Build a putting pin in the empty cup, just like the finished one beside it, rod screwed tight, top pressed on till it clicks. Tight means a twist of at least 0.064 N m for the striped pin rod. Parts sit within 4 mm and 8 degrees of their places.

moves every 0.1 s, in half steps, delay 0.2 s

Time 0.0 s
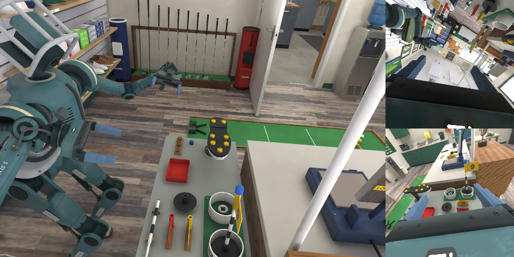C535 R452612386595529510510502401110e367650339 L474629512496507400597525498110e414666578

hold
R500496500 L500496500
R500486500e500486500 L500486500e500486500
R500472500e500472500 L500472500e500470500
R500458500e500458500 L500458500e500458500
R500448500e500446498 L500448500e502452500
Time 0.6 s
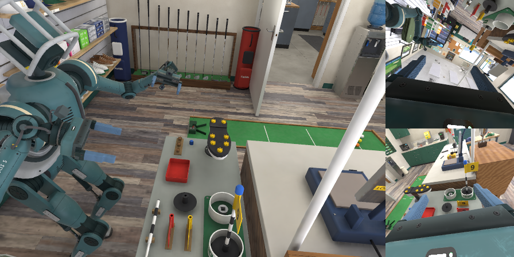C535 R452609386595529510510502401110e367647339 L474626512496507400597525498110e414663578

R500446500e500442496 L500444500e504450500
R500452500e500450498 L500450500e502454500
R500458500e500456500 L500458500e500458500
R500458500e500458500 L500460500e498458500
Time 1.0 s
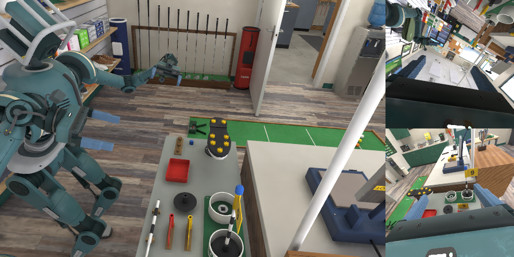C535 R452599386595529510510502401110e367636338 L474615512496507400597525498110e415653578

R500458500e500460500 L500460500e498458500
R500456500e500456500 L500456500e500456500
R500458500e500458500 L500458500e500458500
R500460500e500460500 L500460500e500460500
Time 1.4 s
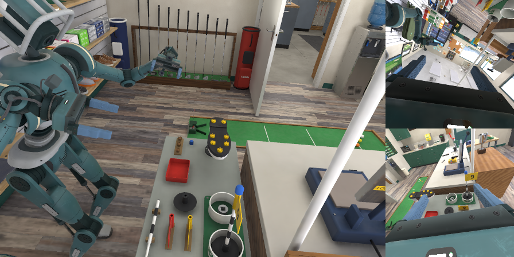C535 R452590386595529510510502401110e366627338 L474606512496507400597525498110e415644578

R500460500e500462500 L500462500e500460500
R500460500e500462500 L500460500e500460500
R500466500e500468502 L500466500e498462500
R500478500e502484506 L500478500e494472500
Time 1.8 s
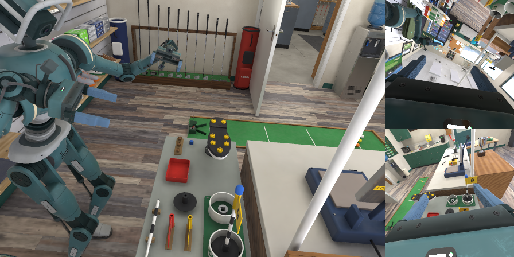C535 R452581386595529510510502401110e366618338 L474598512496507400597525498110e415636578

hold
hold
hold
hold
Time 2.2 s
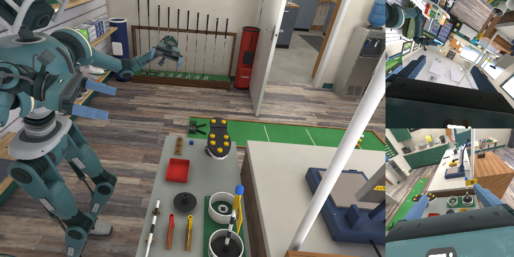C535 R452579386595529510510502401110e367616339 L474595512496507400597525498110e414632578

hold
B502501498
B510503488
B522506472
B536508456
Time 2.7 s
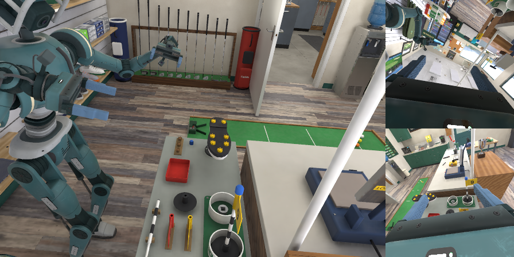C535 R452578386595528509509502400110e367616339 L475595511495507400597524497110e417632577

B547511443
B555512433
B559513427
B560513426
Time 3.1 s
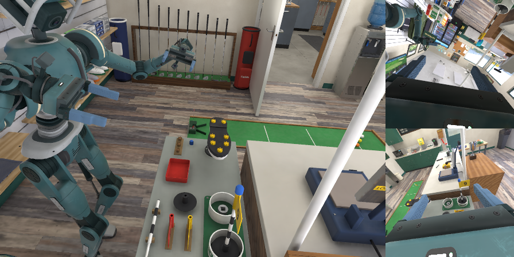C535 R456579376596529497496502400110e364616341 L495595497482507402596525484110e450632569

B558513430
B552511437
B542509448
B530507461
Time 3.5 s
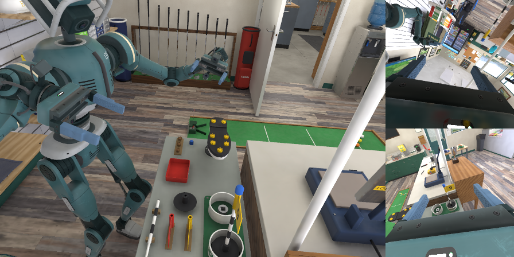C535 R459579359593529477476502403110e362616344 L523595470462507408590525465110e493632550

B517504478
hold
hold
hold
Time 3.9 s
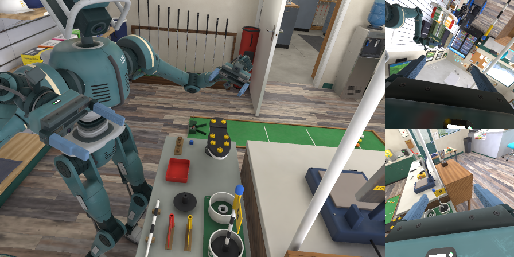C535 R460579351590529468466502406110e361616346 L533595455453507412586525456110e507632540

hold
hold
hold
hold
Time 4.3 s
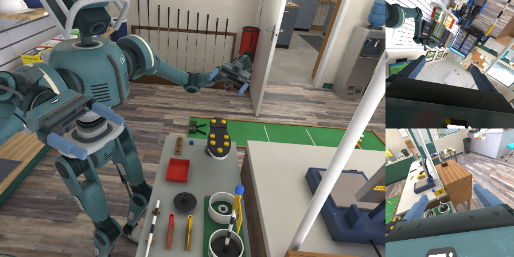C535 R459579351591529469467502406110e361616346 L532595456454507412587525456110e506632541

R504508498504500500460 L503506492504498500460
R512520497510500503460 L507516480508498499460
R522540496518500505460 L515530463514496499460
R532558494526500508460 L520544447520492499460
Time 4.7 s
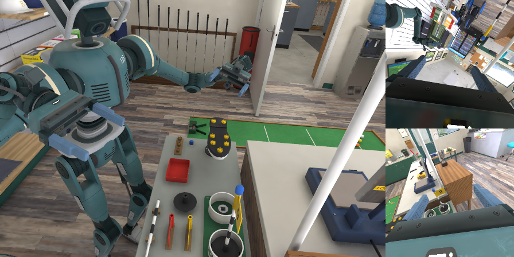C535 R460580351590530470467505406101e361616346 L533596454454509411587526458101e507632540

R540576497531502510460 L520558435526488498460
R544588499535504510463 L521568429530486498467
R544596503537504513500 L519574427532486498500
R544600507537504513500 L517576429530486496500
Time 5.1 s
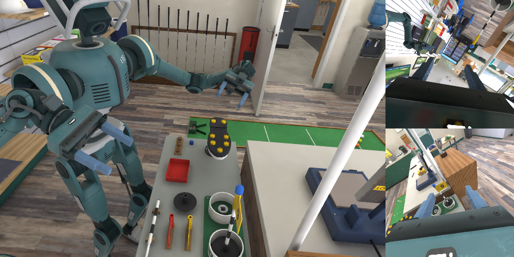C535 R468595350588542476465522409065e361616345 L537607441461525411590531469065e510630535

R539602513537506515500 L511580435530484496500
R537606519537508517500e536538500 L504582438530484496500
R532606524537508517500e542554507 L498582442530482496500
R528608528535508516500e539558513 L494582443530482496500
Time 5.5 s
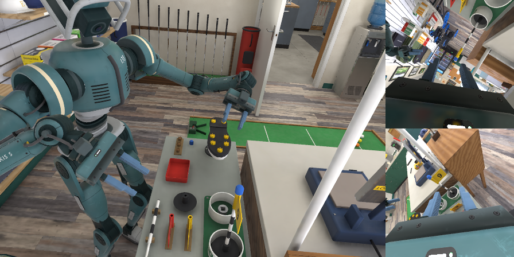C535 R477619353581557487456544422046e366619345 L540626426472547416593534488050e512629527

R522606532535510518500e533556516 L485584451528482496500
R518604535535512518500e531552520 L481584457528482496500
R513602539533512518500e526550524 L475584462528480496500
R507600541531512520500e524548524 L470582466528480496500
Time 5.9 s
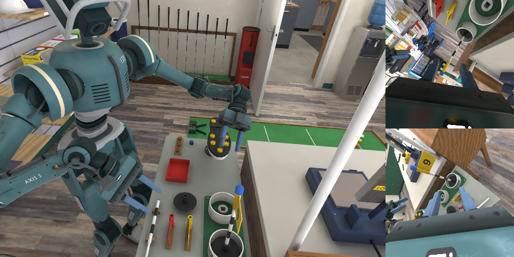C535 R482638358574568496446555436046e374630348 L537641416482562424594533505050e513631521

R503596542531514522500e522544526 L462582473528480496500
R499590542531514522500e520540525 L459582479526480494500
R497586544531514522500e518538527 L455578487526480494500
R493584546528516524500 L448578494526478494500
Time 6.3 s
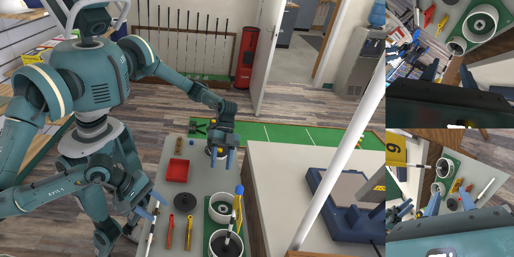C535 R483658367563577506432558455046e378640353 L530658410495577436593527525050e511633516

R491578543526518524500 L446574502527478492500
R487576543526518524500 L441572508525478492500
R485572543526516526500 L441568516525478492500e473534478
R481568545524516528500 L436566522525478492500
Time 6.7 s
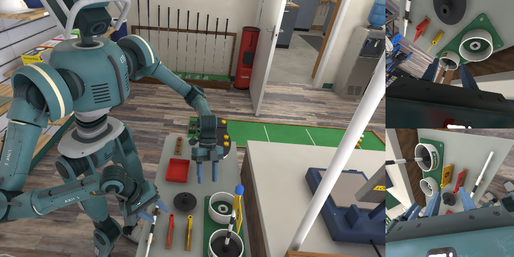C535 R481675376551585516419553476046e381647359 L519674410508587451589516543050e508638511

R481562543522518528500 L442558524523478492500
R479558541522520528500 L450548525519482493500
R479552537520518525500 L463534519512488495500
R482542531514514523500 L477520512508492497500
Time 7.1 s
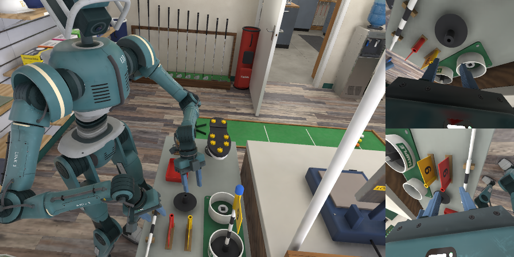C535 R477688384536590526408538495046e384652364 L507686415519593467582503557050e503645507

R486530523511510517500 L490510505
R491518513505506510500 L496504502
R496508506504504504500
R500502502
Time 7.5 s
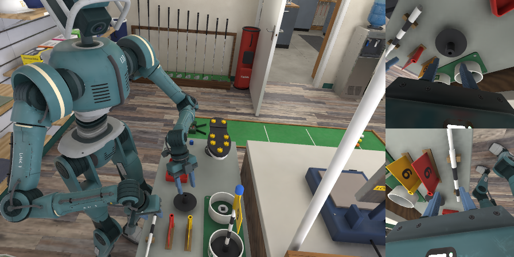C535 R474695389527591531404526506046e386654367 L504689416522593471580500560050e501646506

R500500500500500500500
hold
hold
L500508500500500500496
L500518500
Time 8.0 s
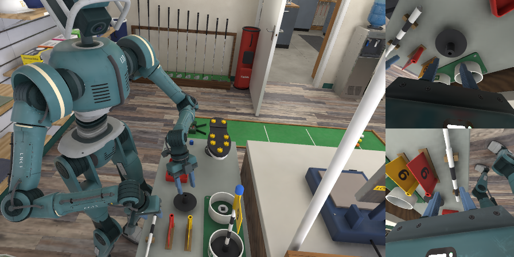C535 R474695390526591531404526506046e386654367 L504689416521593471580500560050e501646506

L498534498
L498548496
L498554498
L498550498
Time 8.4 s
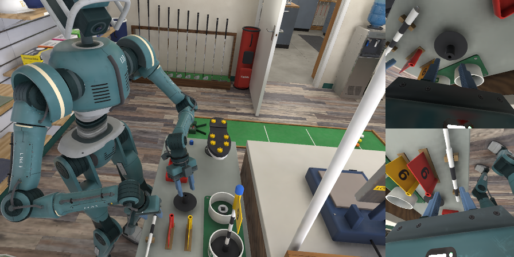C535 R474695390527591531404526506046e386654367 L504696416521593471580500560046e499648506

L498536498
L498524500
L500510500
hold
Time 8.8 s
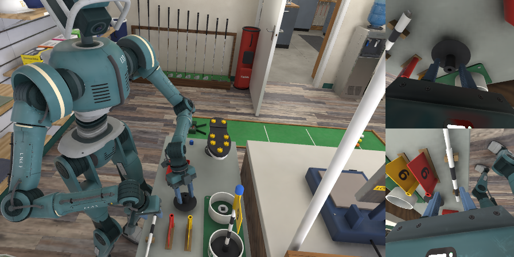C535 R474695390527591531404526506046e386654367 L503704416521593471580500560046e497650506

hold
L500500500500500500460
L500500500500500500460
L500500500500500500460
L500500500500500500463
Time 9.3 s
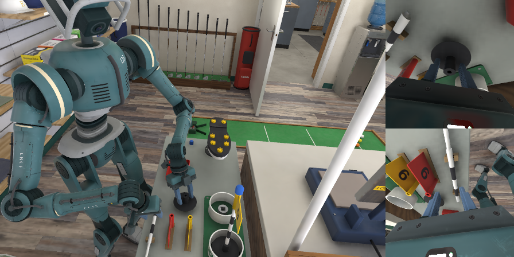C535 R474695390527591531404526506046e386654367 L503704416521593471580500560037e497650506

hold
hold
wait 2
L500490500
L500478500
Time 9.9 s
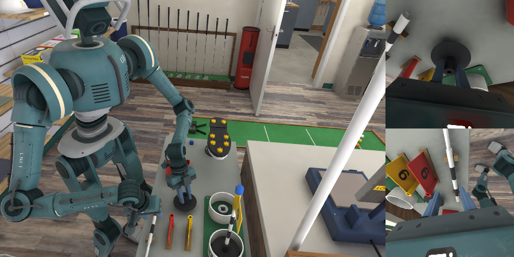C535 R474695390527591531404526506046e386654367 L503704416521593471580500560025e497650506

L502456500
L504440498
L518434495
L539440491
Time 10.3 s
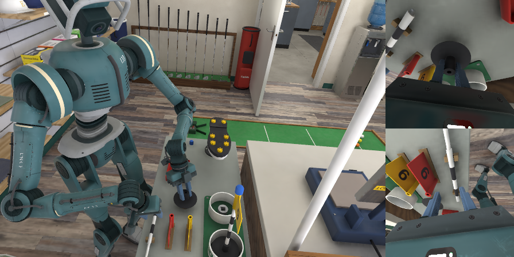C535 R474695390527591531404526506046e386654367 L504694415521593471580500560025e499648506

L563458488
L585476484
L604492481
L610498477
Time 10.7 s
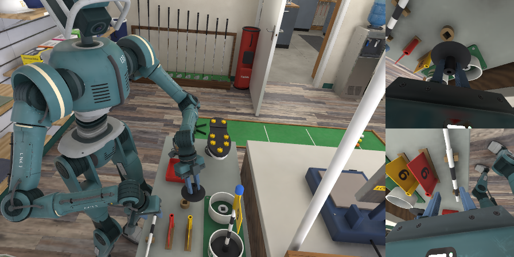C535 R474695390527591531404526506046e386654367 L516687413521593472580500560025e504642504

L602506479
L587512484
L561522488
L539530493
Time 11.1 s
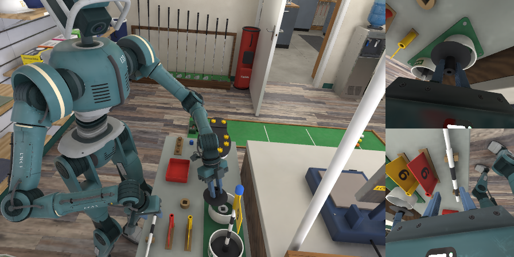C535 R474695390526591531404526506046e386654367 L536688409521594472580500560025e507637498

L518530497
L506524500
L500514500
hold
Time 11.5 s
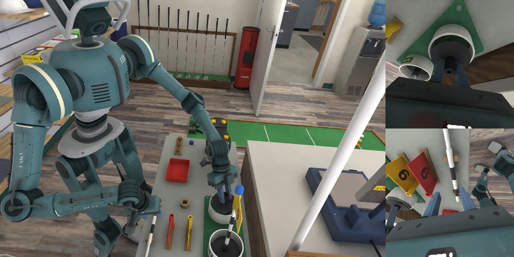C535 R474695390526591531404526506046e386654367 L542694408522593471580500560025e506637495

hold
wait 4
R500508500500500500491 L500504500
R500518498 L500508500
R498532498500502500500 L498516500
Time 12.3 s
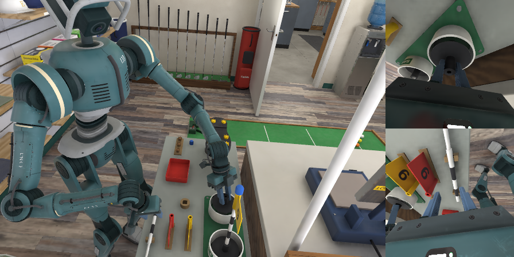C535 R474696389527591531404526506043e386654367 L542695408522593471580500560025e506637495

R498544496e491512515 L498522500
R496550498500502500500 L498528500
R498548498500502500500 L500528500
R498536498 L500524502
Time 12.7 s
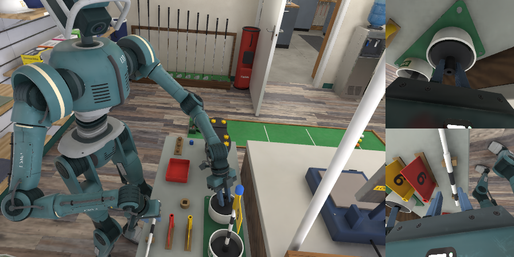C535 R474703389527591531404526507037e385656370 L542698408522593471580500560025e505639494

R498524498500502500464 L500522502
R498512498 L500512500
L498506500
hold
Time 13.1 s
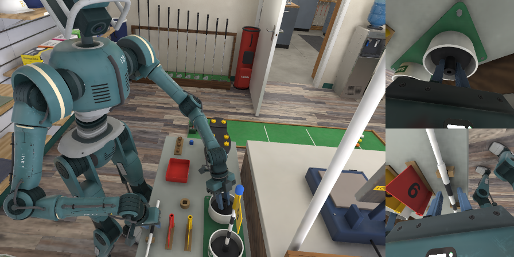C535 R474710388527591531404526509026e384657371 L542703408522593471580500560025e504640494

hold
hold
R500492500 L500502500500500502521
R502484500
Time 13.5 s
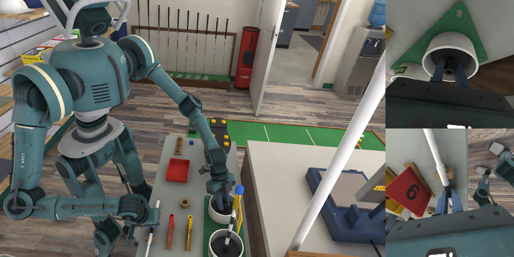C535 R474710388527591531404526509011e384657371 L542703408522593471580500560025e504640494

R504472500502504500500 L500500500
R504464500504508500500 L500492500
R506460502508516503500 L500476500
R510462503510524505500 L500456500500498500484
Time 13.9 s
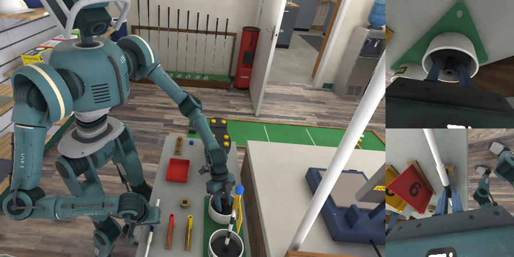C535 R474706388528591531404526511011e384656370 L542703408521593471580500560046e504640494

R514468505514532505500 L502430500500492504500
R516472505516536505500 L502410498500484506500
R516476507516536505500 L500396498499474510500
R516476505516536505500 L502390498499468512500
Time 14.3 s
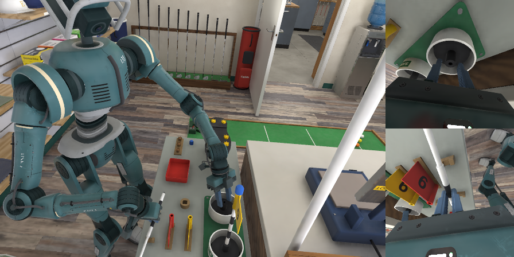C535 R476698389532589533408520534011e385657371 L542690408521594472576502564030e507636495

R516476505518536507500e509514521 L502386500499464514500
R516476505520536507500 L500384498499462514500
R516476507520534507500 L500386498499462514500
R516476505518534507500 L500386498499462514500
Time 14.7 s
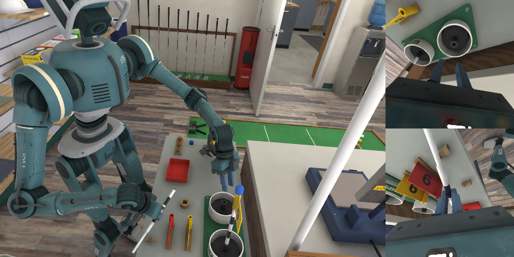C535 R479694390536587535418512555011e386660375 L542669408519595475561509579030e511628493

R516476505518534507500 L500386498501462514500e506452464
R516474505520534507500 L500386500501462512500
R516474505522534507500 L500388498501462512500e508434468
R516476505522534507500 L500394500501460512500e515414481
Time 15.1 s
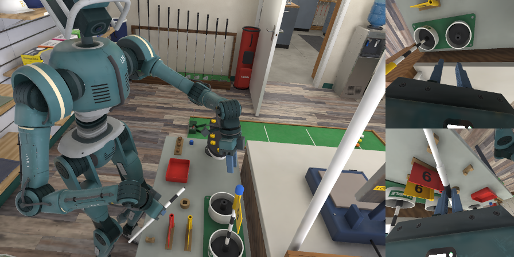C535 R482689391540584537434499575011e389662378 L542645408515597480536514592030e513618486

R516476507520534507500 L500412500501460512500e513416489
R516476505520532507500 L502434502501462510500e509428493
R516476505521532509500 L500462500501462510500e504444496
R518476505523532510500 L500482500501460510500e504454502
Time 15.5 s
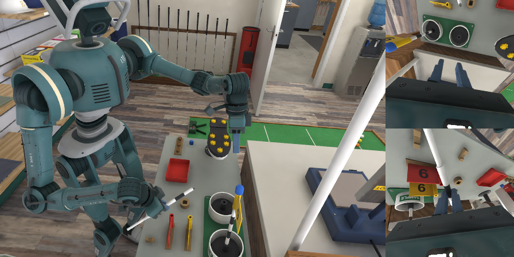C535 R485684392545580539454484587011e391664382 L542625408512598484507515599030e516601482

R518478505524532508500 L500494502501460510500e502468502
R520480507524532508500 L500498502501460508500
R520482507523530510500 L498500502503462508500
R522486507523530510500 L498502502503462508500
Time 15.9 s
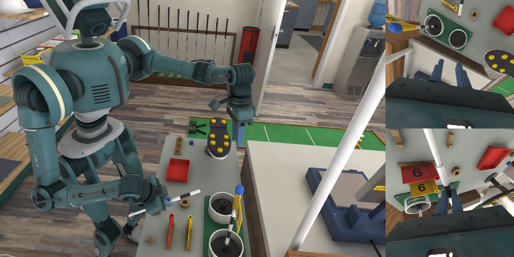C535 R489679393550577541477466591011e395665387 L542621408509599488478514597030e516594482

R522486507523530510500e509504515 L500500500503460508500e497482492
R522486507523530510500e522506532 L500500500504460506500
R522486505525530510500 L500500502504460506500
R524488508527530510500 L498502502504462506500
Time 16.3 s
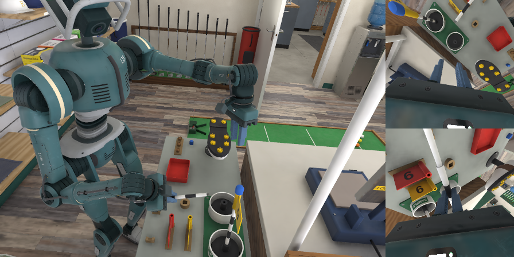C535 R493676395554573542499450587011e399666392 L541622409506600492451510587030e515591480

R522488507525530510500 L500500502504460506500
R522486507525528510500 L498498500506460506500
R522484507525528510500 L498498502506462504500e495480490
R522484507527528512500 L498500502506466504500
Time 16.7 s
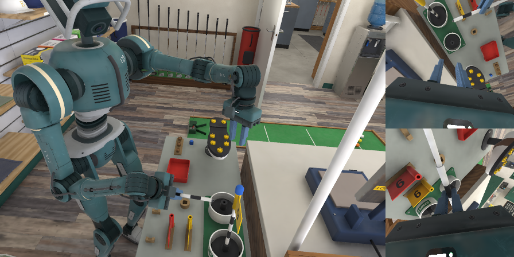C535 R498674396558569544521435573011e404667398 L541622409503600496428505569030e514591477

R522486507527526512500 L500500502504472502500
R522486507527526510500 L498500500502480502500
R522486507527526510500 L500500500502490502500
R522486507529526512500 L500500500500496502500
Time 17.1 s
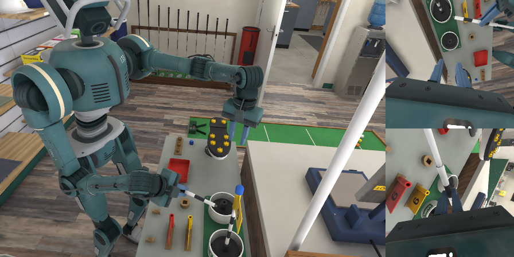C535 R502671397561565546539425553011e408667403 L541622409501600500414501551030e513588476

R522486505529526512500e516500507 L500500500
R522486507529526512500e510500501
R524488508529524510500e510498501
R525488510529524510500e510496499
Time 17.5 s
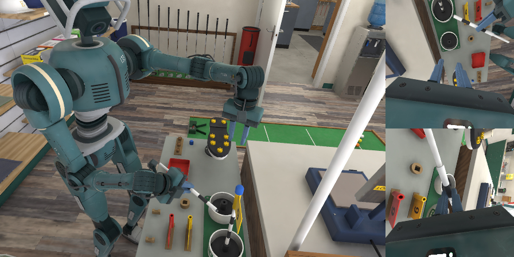C535 R507668399565560547554420528011e412667406 L541622409499600500412500548030e513588475

R527492510529524512500e514496503
R531492510531524512500
R533494510531522512500e523492518
R533496510531522512500e516494503
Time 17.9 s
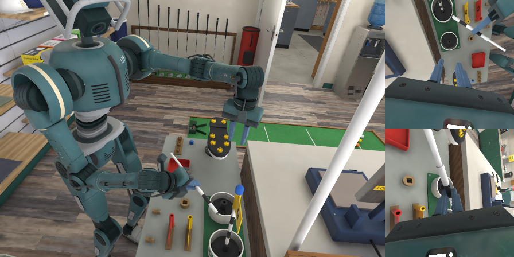C535 R512666401568555548563422501011e415666408 L541622409500600500412500548030e513588475

R533496510531522512500e512494495
R533496510531522512500e511496493
R533494510531522512500e516494501
R533496512531520512500e516494501
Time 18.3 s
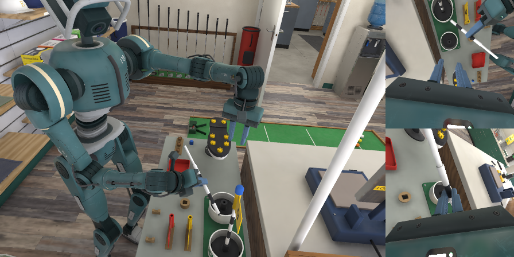C535 R519665403571550549567431473011e418664408 L541622409500600500412500548030e513588475

R533494510533520512500e516492499
R533494510533520512500e518492503
R533496510533518512500e516492499
R533496512533518512500e516492499
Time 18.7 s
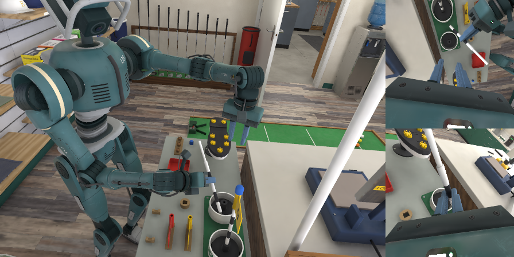C535 R527664405575544550567449446011e422663408 L541622409500600500412500548030e513588475

R533494510533518512500
R533494512533518512500e520490507
R533494510533518512500e518492499
R533496510533516512500e520490501
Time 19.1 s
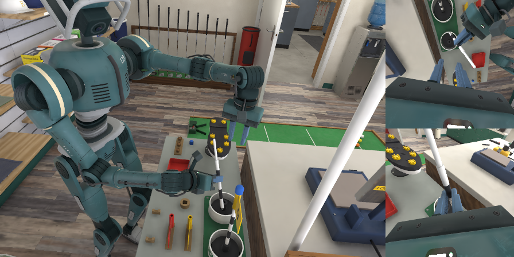C535 R533663407577539550563468429011e426661409 L541622409500600500412500548030e513588475

R531496510531514512500e518490501
R528496508527512512500e514492495
R518498505520510507500e508494495
R512498503514506505500e506496500 L500500500
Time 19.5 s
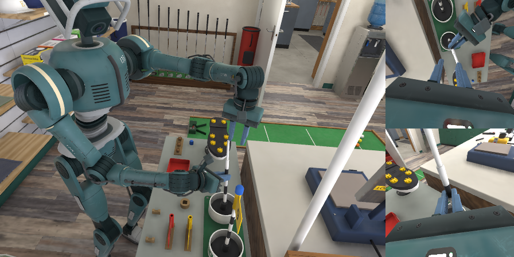C535 R541662410579534550556493417011e429659408 L541622409500600500412500548030e513588475

R506498502
hold
R500500500500500500500
hold
